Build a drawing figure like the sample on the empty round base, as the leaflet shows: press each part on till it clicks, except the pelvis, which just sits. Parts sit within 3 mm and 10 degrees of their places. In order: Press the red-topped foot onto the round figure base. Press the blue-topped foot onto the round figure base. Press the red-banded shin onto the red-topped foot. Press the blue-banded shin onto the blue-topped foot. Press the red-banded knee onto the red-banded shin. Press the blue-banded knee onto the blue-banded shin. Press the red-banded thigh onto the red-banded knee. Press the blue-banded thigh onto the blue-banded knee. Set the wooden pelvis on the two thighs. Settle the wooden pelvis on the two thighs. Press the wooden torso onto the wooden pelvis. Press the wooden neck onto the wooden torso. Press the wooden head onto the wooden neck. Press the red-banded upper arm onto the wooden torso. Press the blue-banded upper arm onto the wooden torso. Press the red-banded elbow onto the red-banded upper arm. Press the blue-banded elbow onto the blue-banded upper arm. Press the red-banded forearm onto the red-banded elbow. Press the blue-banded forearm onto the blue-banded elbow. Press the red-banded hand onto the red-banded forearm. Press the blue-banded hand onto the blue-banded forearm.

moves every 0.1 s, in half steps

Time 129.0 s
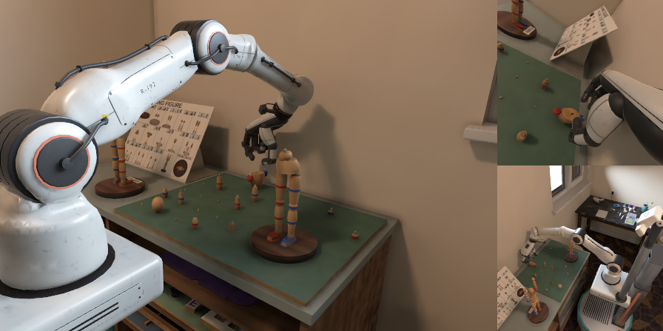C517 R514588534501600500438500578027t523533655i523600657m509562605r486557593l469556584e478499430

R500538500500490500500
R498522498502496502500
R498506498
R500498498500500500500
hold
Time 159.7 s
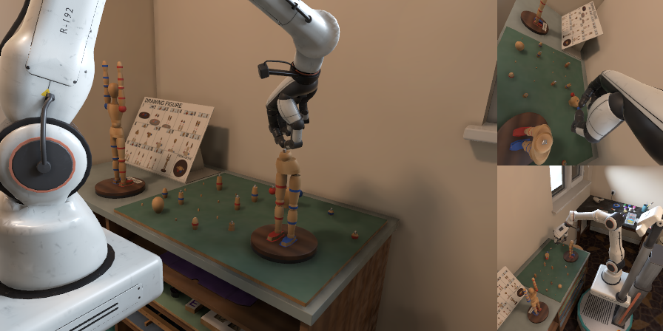C517 R529555458518598501463506593001t525550654i526583656m509561604r486557593l470556584e452453380

R489458443494472497500r500500502
R489458443497470495500
R489458443497472495500
R489460443495472495500
R491460444497472495500
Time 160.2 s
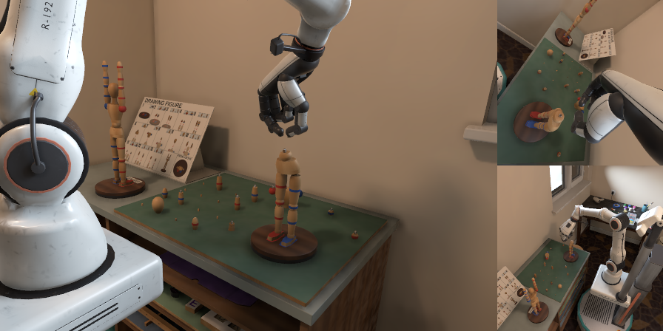C517 R526545445523597505442510581003t525549655i526584657m509562606r486557594l470556585e445451374

R491468444497470495500
R491480446497472495500
R493508466496482497500
R496528485
R499526496498498502500
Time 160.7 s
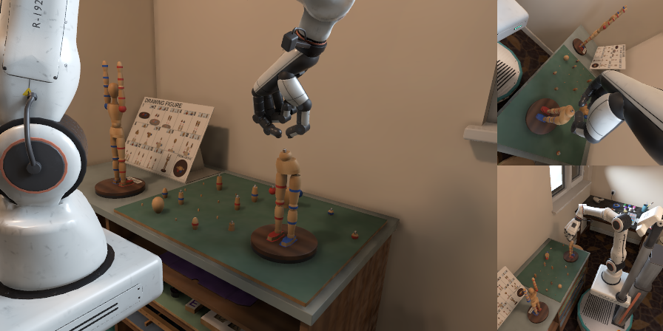C517 R524544434526596509428513568003t525549655i526584657m509562606r486557594l470556585e443451371

hold
hold
hold
R500514502500502500500
R500528502502504500500
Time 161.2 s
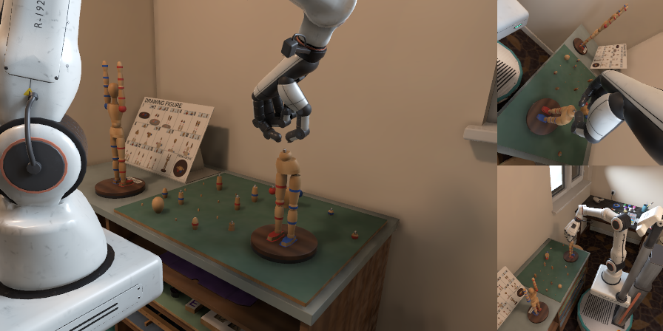C517 R524546434525596508428513568003t525549655i526584657m509562606r486557594l470556585e444451372

R500530500
R500524498502502498500
R500512500
hold
hold
Rt500504500i500497500
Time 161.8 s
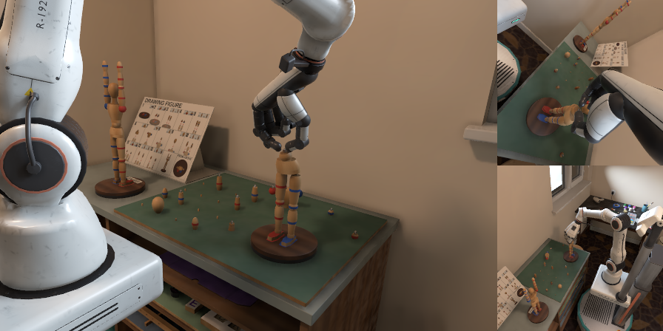C517 R525551435526596509429513569003t525549655i526584657m509562606r486557594l470556585e445451372

R498500498t500506500i501495500
Ri501494500
Rt500504500i501494500
Rt500503500i500494500
Rt500503500
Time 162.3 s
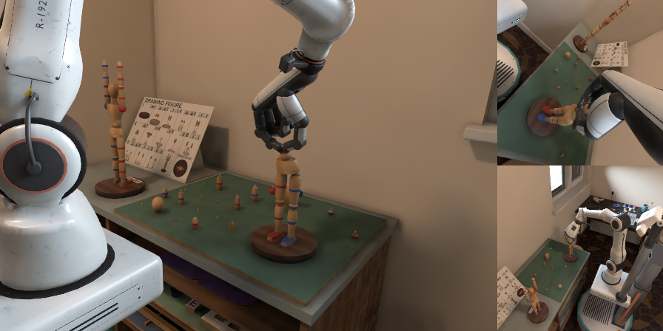C517 R525551434526596509429513569000t525555655i526577658m509562606r486557594l470556585e444451372

Rt500501499i500498499
Rt501504497i501496497m500500497r500500497l500500498
Rt501506495i501493495m500499495r500500496l501500496
Rt501507496r500500496l501501496
Rt501508496i501493496m500500495r500500496l501501496
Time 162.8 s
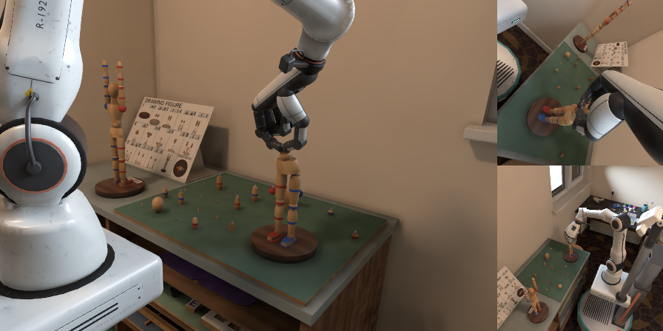C517 R525551434526596509429513569000t524555655i526576657m509561601r486557590l470556581e444451372

R500498502498500500500t501505498i501496498m500500495r500500496l501501496
R499498506490500500500i501497498r500500496
R500498510481500503500m500500496r500501496l500501497
R504496515478498509500t500504498m500501497l500501497
R508496512480498513500m500501497r499501498
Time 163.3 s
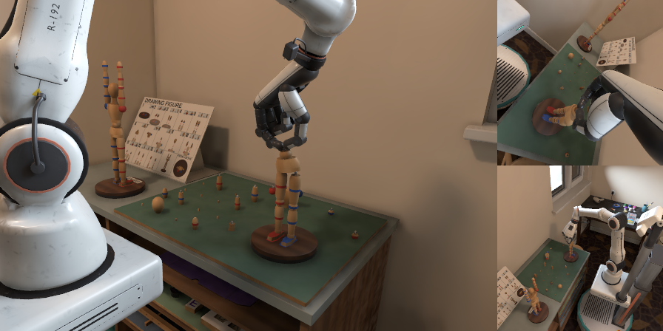C517 R525550436522598496428519567000t524555655i527576657m509562594r486558584l470558575e449452375

R513496508487500518500t500504498i500496498m500502498r499502498
R513496504494500523500t501505498m500501498r499502498l500501499
R514500502494500521500t501506497i501495497m500501497r500502498l500501498
R510502502495500517500t501507497i501494497r500501497
R507502497501502516500i501493497m500501498r500501498
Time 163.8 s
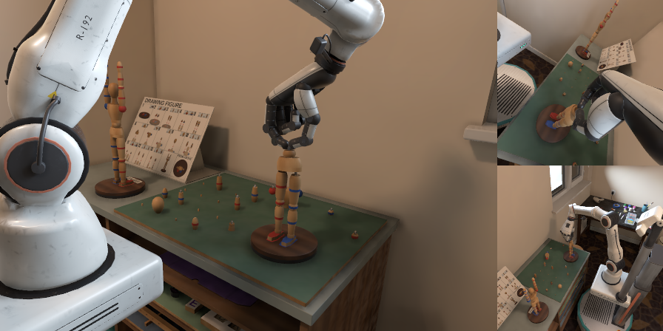C517 R527551437503599490425509566000t524555655i526576657m509563590r486560581l469559573e463457382

R507500493508502513500t501508496i501492496
R504500490513500506500r500501499
R500502490516500501500l500501499
R499502492
hold
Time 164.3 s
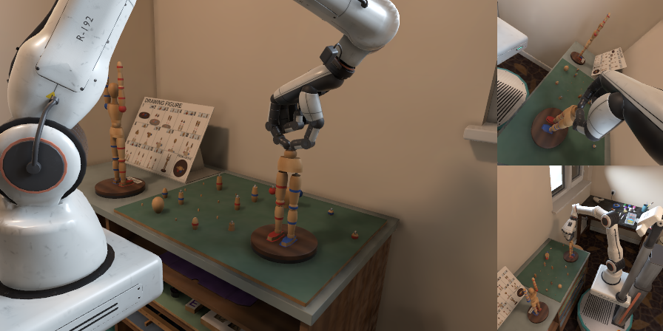C517 R528550436499600500425499566000t524555655i526576657m509564589r486561580l469560572e465458381

R501504496500500498500
hold
hold
R498496498
R498488498
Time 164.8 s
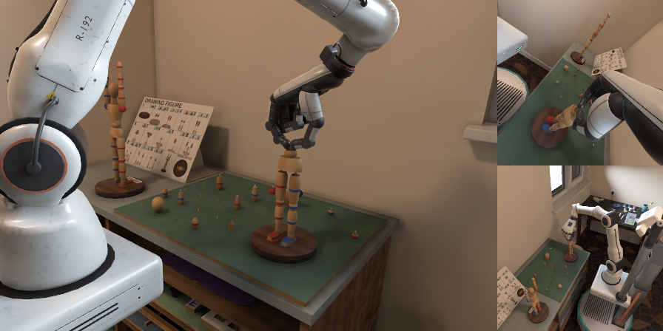C517 R528550436499600501425499566000t524555655i526576657m509564589r486561580l469560572e465458380

R498488500t501507497i501493496m500500499
Rt501504498i501495497
Ri501496498m500500501l501499501
Rm500499502r499500501l501499502
Rm500499503r499499502l501499502
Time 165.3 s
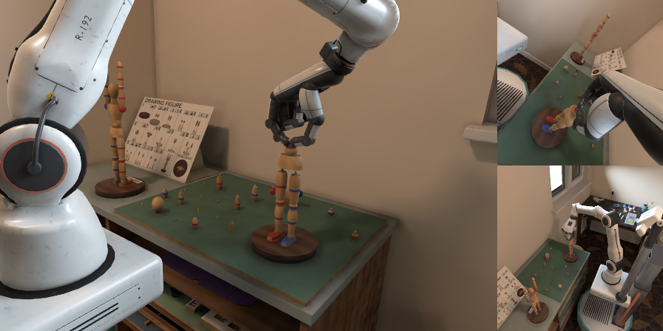C517 R528549436499600501425499566000t524555655i526576657m509563590r486561581l469559573e464458380

R498500498501502504500
R501500496501506506500
R499502494503506505500
R497500493506506501500
hold
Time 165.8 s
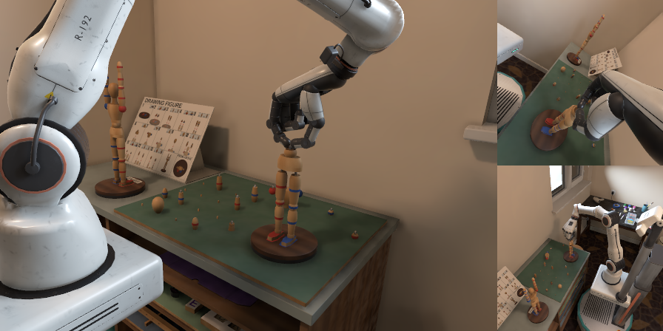C517 R528549435496600503428495569000t524555655i527576657m509563592r485560582l469559574e465458379

R498498498
R498500500
hold
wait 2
R498500500498502502500
R498502500
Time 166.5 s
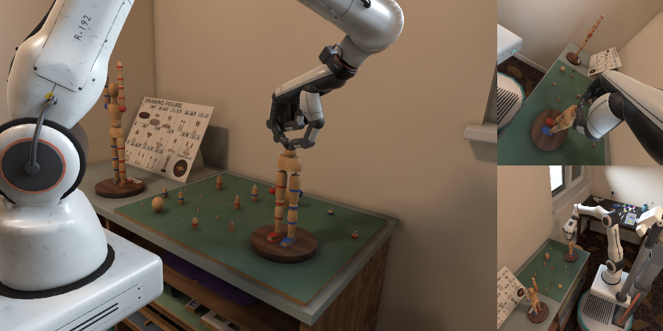C517 R527550435496600503429495570000t524555655i527576657m509563592r485560582l469559574e465458379

R498502500
R498504498
R498504498
R498506500
R498506500
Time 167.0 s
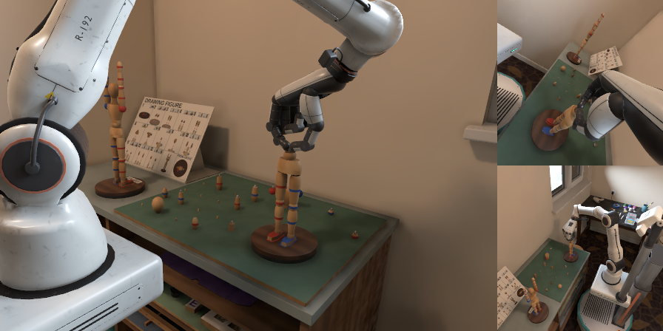C517 R527551435496600503429495570000t524555655i527576657m509563592r485560582l469559574e465458379

hold
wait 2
R498500500
R498502500
R498502498
hold
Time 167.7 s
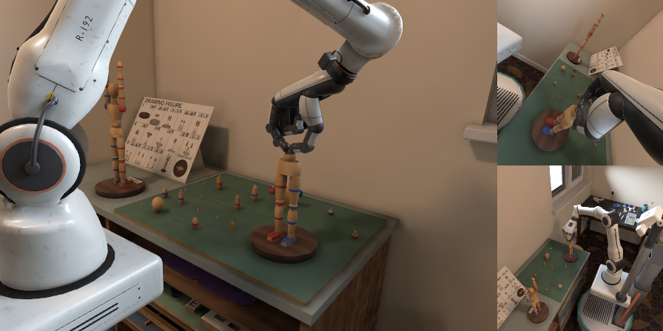C517 R527552435496600503429495570000t524555655i527576657m509563592r485560582l469559574e465458380

hold
Ri501495497
Ri501496498
R498500500t500501499i500499499
Rt500499500i500501500
Rt500498500i500502500
Rt500498500i500503500
Rt500497500i499503500
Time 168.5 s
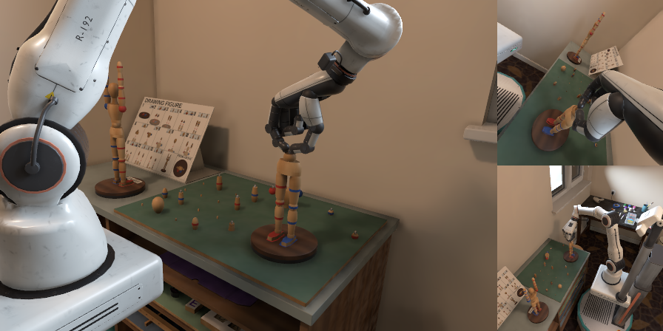C517 R527552435496600503429495570000t524554655i527578657m509563592r485560582l469559574e465458380

Rt500494500i499506500m500499503r500499503l500499502
Rt500496500i499506500m500499508r500500505l500498505
Rr500499505l500499505
Rm500501506r500500505l500500504
Rm500500503l501500502
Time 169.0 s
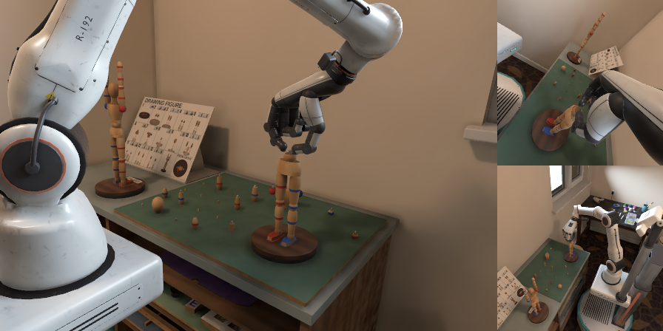C517 R527552435496600503429495570004t524549654i525585657m509562600r485559588l469557580e465458380

Rm500500503r500500503l501500502
Rm500500503r500500503l501500502
R498496500m499500503l500500502
R498494500t500497500i499502499m499500503r500499502
R500478500t500491500i499508499m500500502l501499501
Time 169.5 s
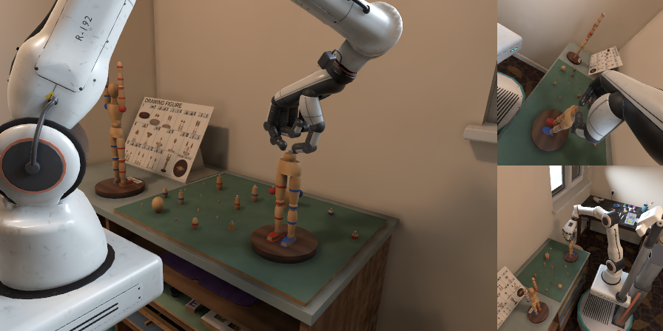C517 R527552436496600503429495570004t524548654i525586657m509562605r486559592l469557583e465458380

R501464506500504500500t499486502i498513500r500499501l501499501
R501474531500514500500t499487501i498513500r500499501l501499501
R504496560500524500500l501499501
R507518576500530498500t500497499
R507532580500532498500
